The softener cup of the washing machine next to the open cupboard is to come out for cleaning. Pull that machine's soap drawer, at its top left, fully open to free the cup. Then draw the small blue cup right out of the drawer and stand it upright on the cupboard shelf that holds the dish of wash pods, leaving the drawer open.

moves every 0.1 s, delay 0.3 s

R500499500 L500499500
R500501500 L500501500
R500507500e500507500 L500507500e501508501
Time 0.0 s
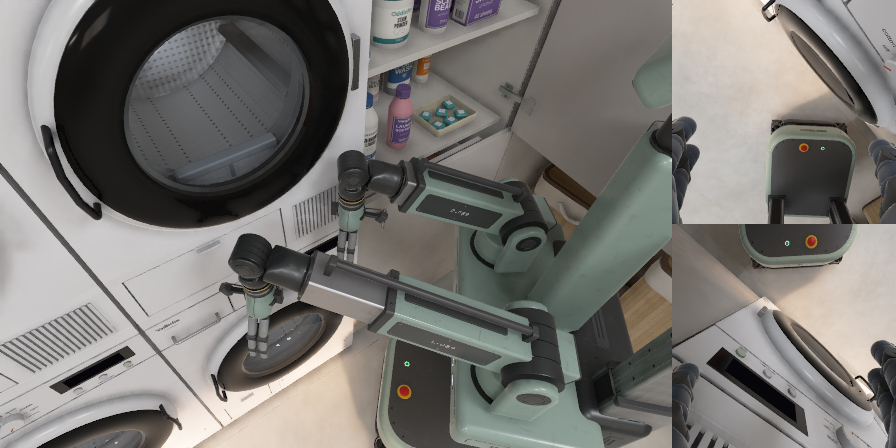C551 R506704405500600500480500402126t500425646i512574647m488574647e529652406 L462704352500600500519500598126t500575645i512426647m488426647e485650347

R500515500e500516500 L500515500e500516500
R500524500e500525500 L500524500e500525500
R500530500e500531500 L500530500e500531500
R500536500e500535500 L500536500e500536500
R500536500e500535500 L500536500e500536500
R500533500e500533500 L500533500e500533500
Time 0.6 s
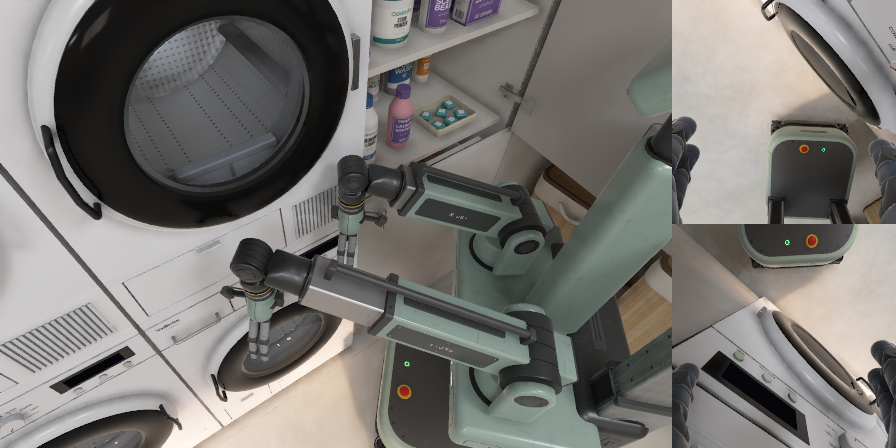C551 R506708405500600500480500402126t500425646i512574647m488574647e529656406 L462708352500600500519500598126t500575645i512426647m488426647e485655347

R500530500e500530500 L500530500e500530500
R500529500e500529500 L500528500e500529500
R500529500e500529500 L500529500e500529500
R500528500e500529500 L500528500e500529500
R500526500e500527500 L500527500e500528500
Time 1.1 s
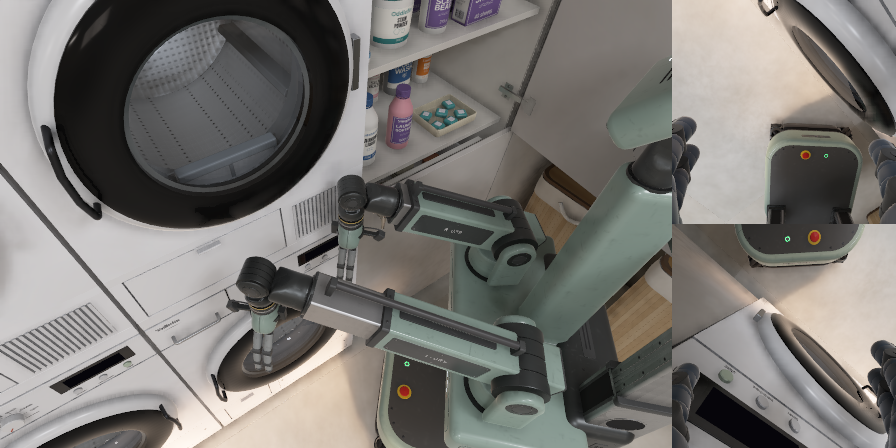C551 R506722405500600500480500402126t500425646i512574647m488574647e529670406 L462722352500600500519500598126t500575645i512426647m488426647e485668347

R500522500e500524500 L500522500e500523500
R500514500 L500514500
hold
hold
hold
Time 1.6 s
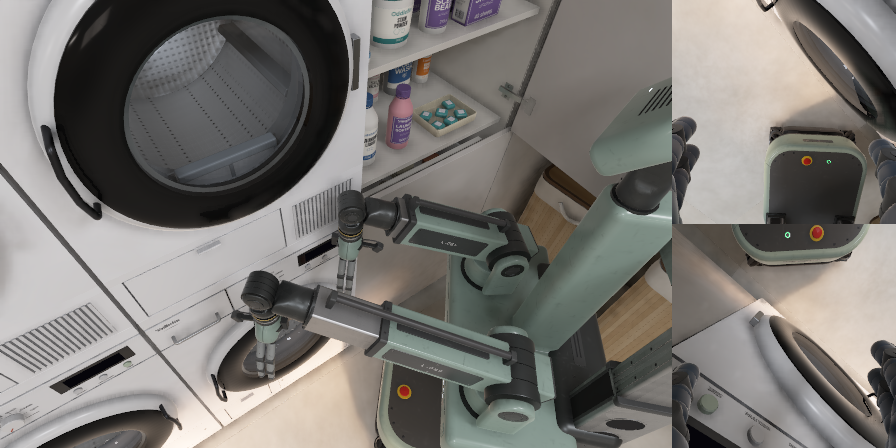C551 R506733405500600500480500402126t500425646i512574647m488574647e529681406 L462733352500600500519500598126t500575645i512426647m488426647e485680347

R497500496500502500500t500506500i500493500m500493500 L497500501502499501500t500494500i500507500m500507500
R494499490501504500500t500512500i500488500m500488500 L494500501505497503500t500488500i500512500m500512500
R489497483501506501500t500511500i500489500m500489500 L489500501509495505500t500489500i500511500m500511500
R484495478502509502500t500509499i500490499m500490499 L486500500512493506500t500490500i500511500m500511500
R480493475502510502500t500507500i500490500m500490500 L483500500515492506500t500493500i500511500m500511500
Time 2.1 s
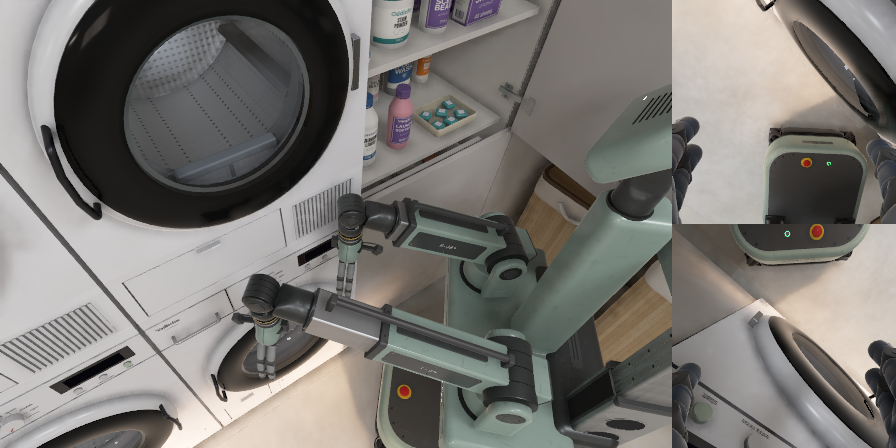C551 R506735405500600500479500402123t500429646i512569647m488569647e529683406 L461735352499600501519500598124t500571646i512431647m488431647e485681347

R478491475503511503500t500506500i500489500m500489500 L482500500516491506500t500494500i500511500m500511500
R477489476504511504500t500506500i500488500m500488500 L482500501517491506500t500495500i500511500m500511500
R478487477504510504500t500507500i500489500m500489500 L482501501517491506500t500494500i500511500m500511500
R478485479504510505500t500507500i500489500m500489500 L482501501517491505500t500493500i500511500m500511500
R477484480504509505500t500508500i500488500m500488500 L482501501518492504500t500491500i500511500m500511500
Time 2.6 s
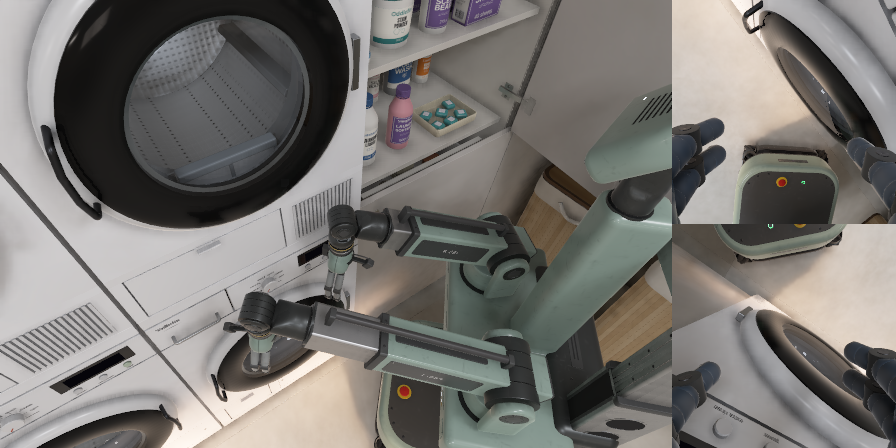C551 R499733396498600503467503406091t500443646i512552647m488552647e524681398 L455735353491598518510483598092t500557646i512448647m488448647e484682340

R477484481505509506500t500509500i500488500m500488500 L482501500518492504500t500491500i500512500m500512500
R477484482505509506500t500509500i500488500m500488500 L481501499518492504500t500491500i500512500m500512500
R477483482505509507500t500509500i500488500m500488500 L481500498518492503500t500491500i500512500m500512500
R477483482505509507500t500511500i500487500m500487500 L481500498518493503500t500490500i500513500m500513500
R477483481505509507500t500512500i500488500m500488500 L481499497518493503500t500489500i500512500m500512500
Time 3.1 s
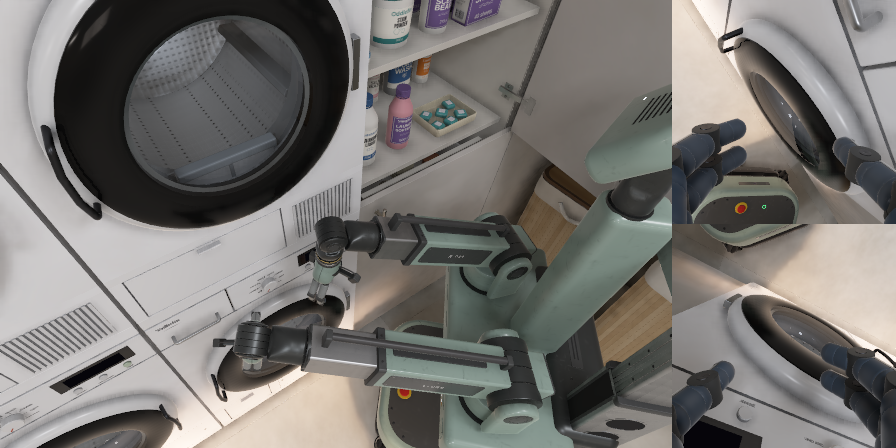C551 R490727387492599511455506411062t500455646i512534647m488534647e517676388 L447735354481590539500460592064t500546646i512465647m488465647e483686330

R478483480504509508500t500512500i500494500m500494500 L482499496518493503500t500488500i500506500m500506500
R478483480504509508500t500513500i500496500m500496500 L482499494518493503500t500487499i500504499m500504499
R478483479504509508500 L483498493518492503500
R478483479504509508500t500507498i500492498m500492498 L484498492519492503500t500493498i500507498m500507498
R479483478504509509500t500505500i500499500m500499500 L485497492518492503500t500496500i500501500m500501500
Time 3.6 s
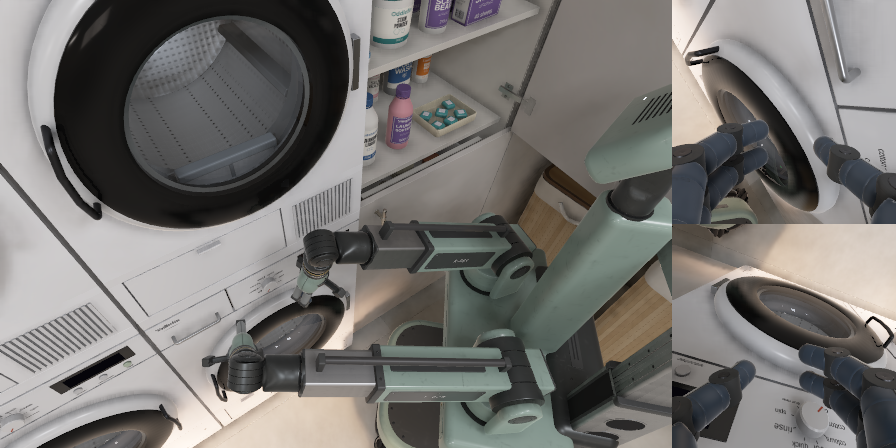C551 R480720380484597519443506418030t500471646i512519647m488519647e512671378 L440735353472577558494439579032t500530646i512480647m488480647e481693320

R479484477504508509500t500508497i500495498m500495498 L485497491518492503500t500493498i500504499m500504499
R480485477503508509500t500502500i500502500m500502500 L486496491518492503500t500485495i500510497m500510497
R480485476503508509500 L487496490518493502500t500498500i500501500m500501500
R480485476503509509500i500503501m500503501 L487496490518493502500t500504503i500495502m500495502
R481485476503509509500t500499501 L487496490518492503500t500507503
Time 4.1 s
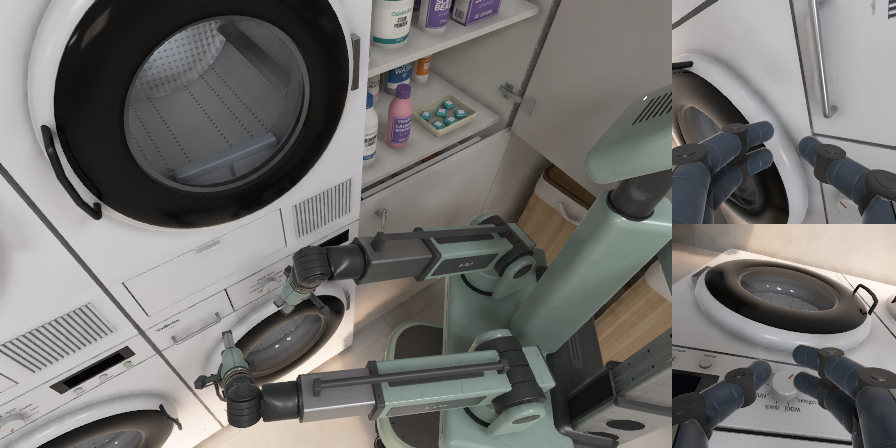C551 R471713371476593526433504426013t500483644i512514646m488514646e507667366 L433734350463559572489421560016t500518644i512485646m488485646e480700311

R481485476503508510500 L488495490518492503500
R483485477502508510500 L489495491518492503500i500498500m500498500
R484486478502507509500 L489495493518493503500
R486488482502506508500 L488496497516494503500
R489490487502505506500 L489496500512495502500
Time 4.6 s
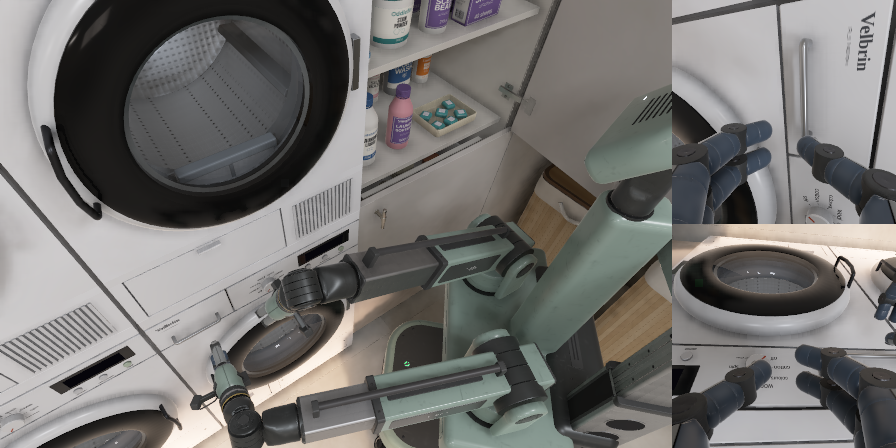C551 R463708361468589534424497435017t500482645i512516646m488516646e503664354 L427732346453538580488408537019t500519645i512483647m488483647e480709303

R494493492 L492498502508496501500
L496498502
R499498499500500501500
hold
hold
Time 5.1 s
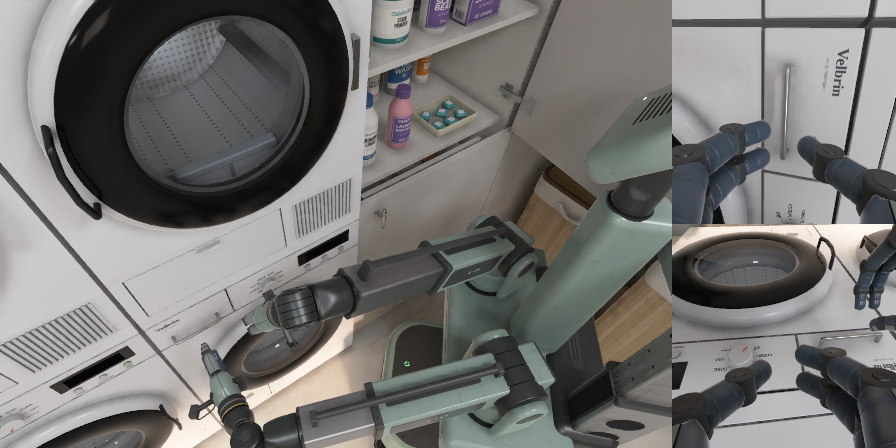C551 R459703355463585538420492440017t500482646i512516646m488516646e501662345 L423731345446522581488402518020t500519645i512482647m488482647e480717301

hold
hold
hold
R500499502 L500499501
L500498501
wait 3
L493503512
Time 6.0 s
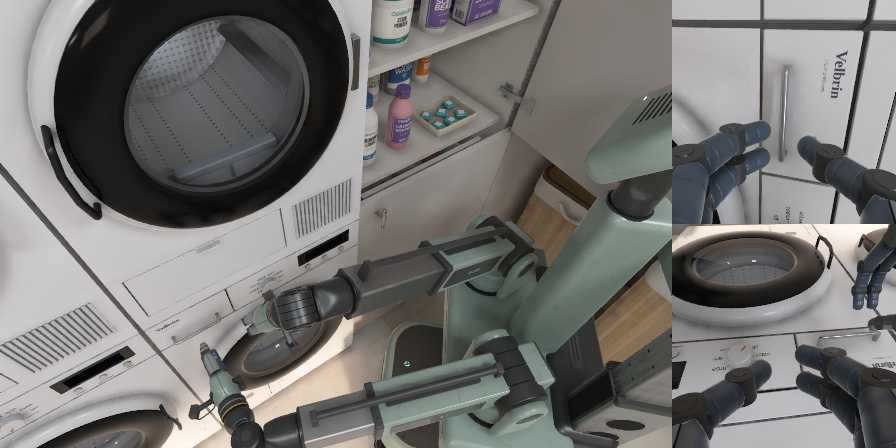C551 R458703355462584538420491440017t500482646i512516646m488516646e501662344 L423731345445521581488402517020t500519645i512482647m488482647e481717301

L485506524
L480509533
L478509535t500496500i500505500m500505500
L481508531
L484506526t500496500i500505500m500505500
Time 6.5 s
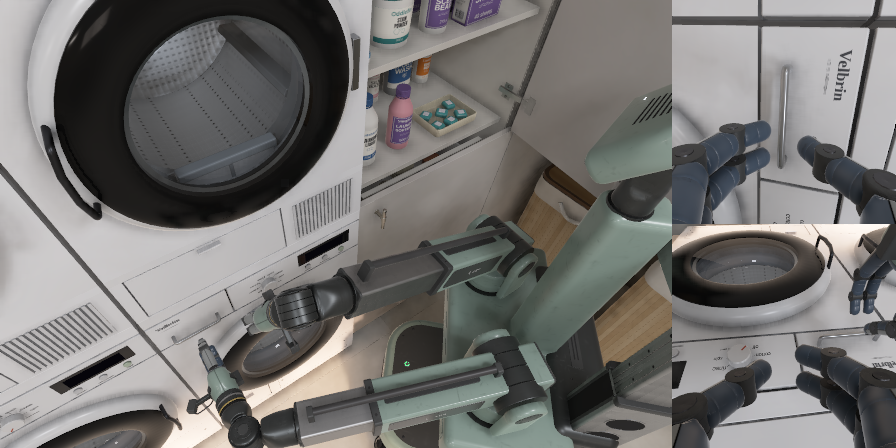C551 R458703355462584538420491440017t500482646i512516646m488516646e501662344 L419732351446521581489402517020t500519645i512482647m488482647e477718306

L490504517t500496500i500505500m500505500
L495502509t500496500i500505500m500505500
R501499500 Lt500496500i500505500m500505500
Lt500496500i500505500m500505500
Lt500501500i500505500m500505500
